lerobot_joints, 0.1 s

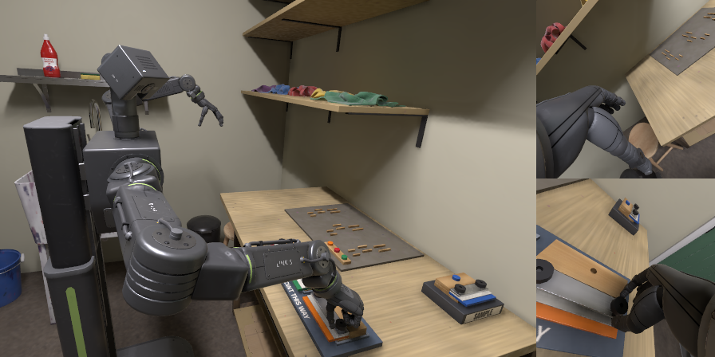R joints 103 88 -121 107 54 -48 55, 477 -473 56, 0 -1 -100, 94 -34 0, 18, tips 10 17 105, 16 58 105, 6 37 61, -8 34 54, -18 33 49. L joints 38 119 -15 108 115 -70 10, 378 448 372, 0 0 -100, -100 0 0, 81, tips 13 10 103, 18 -89 104, 3 -90 105, -11 -90 102, -24 -88 86. Torso joints 664. Base. Camera 95 -868 559, 39 87 -31, 92 -39 6
{"right_j1.pos": 103.4, "right_j2.pos": 88.1, "right_j3.pos": -120.5, "right_j4.pos": 107.0, "right_j5.pos": 53.8, "right_j6.pos": -47.9, "right_j7.pos": 55.4, "right_grip.pos": 23, "right_thumb_x.pos": 9.7, "right_thumb_y.pos": 17.1, "right_thumb_z.pos": 104.9, "right_index_x.pos": 16.1, "right_index_y.pos": 58.5, "right_index_z.pos": 105.4, "right_middle_x.pos": 5.5, "right_middle_y.pos": 37.4, "right_middle_z.pos": 61.2, "right_ring_x.pos": -8.3, "right_ring_y.pos": 34.5, "right_ring_z.pos": 54.4, "right_little_x.pos": -18.2, "right_little_y.pos": 33.1, "right_little_z.pos": 49.2, "left_j1.pos": 38.1, "left_j2.pos": 119.0, "left_j3.pos": -14.8, "left_j4.pos": 108.4, "left_j5.pos": 115.0, "left_j6.pos": -69.8, "left_j7.pos": 9.8, "left_grip.pos": 100, "left_thumb_x.pos": 12.6, "left_thumb_y.pos": 10.4, "left_thumb_z.pos": 103.3, "left_index_x.pos": 17.7, "left_index_y.pos": -89.1, "left_index_z.pos": 104.2, "left_middle_x.pos": 3.4, "left_middle_y.pos": -89.6, "left_middle_z.pos": 105.2, "left_ring_x.pos": -10.5, "left_ring_y.pos": -90.1, "left_ring_z.pos": 102.1, "left_little_x.pos": -23.6, "left_little_y.pos": -87.9, "left_little_z.pos": 85.7, "t1.pos": 664.4, "forward.pos": 0.0, "left.pos": 0.0, "turn_left.pos": 0.0}

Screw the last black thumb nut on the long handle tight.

{"right_j1.pos": 103.4, "right_j2.pos": 88.1, "right_j3.pos": -120.5, "right_j4.pos": 107.0, "right_j5.pos": 53.8, "right_j6.pos": -47.9, "right_j7.pos": 55.4, "right_grip.pos": 12, "right_thumb_x.pos": -4.4, "right_thumb_y.pos": 24.1, "right_thumb_z.pos": 104.9, "right_index_x.pos": 28.1, "right_index_y.pos": 52.5, "right_index_z.pos": 105.4, "right_middle_x.pos": 5.5, "right_middle_y.pos": 37.3, "right_middle_z.pos": 61.2, "right_ring_x.pos": -8.3, "right_ring_y.pos": 34.5, "right_ring_z.pos": 54.5, "right_little_x.pos": -18.0, "right_little_y.pos": 33.1, "right_little_z.pos": 49.3, "left_j1.pos": 38.1, "left_j2.pos": 119.0, "left_j3.pos": -14.8, "left_j4.pos": 108.4, "left_j5.pos": 115.0, "left_j6.pos": -69.8, "left_j7.pos": 9.8, "left_grip.pos": 100, "left_thumb_x.pos": 12.6, "left_thumb_y.pos": 10.4, "left_thumb_z.pos": 103.3, "left_index_x.pos": 17.7, "left_index_y.pos": -89.1, "left_index_z.pos": 104.2, "left_middle_x.pos": 3.4, "left_middle_y.pos": -89.6, "left_middle_z.pos": 105.2, "left_ring_x.pos": -10.5, "left_ring_y.pos": -90.1, "left_ring_z.pos": 102.1, "left_little_x.pos": -23.6, "left_little_y.pos": -87.9, "left_little_z.pos": 85.7, "t1.pos": 664.4, "forward.pos": 0.0, "left.pos": 0.0, "turn_left.pos": 0.0}
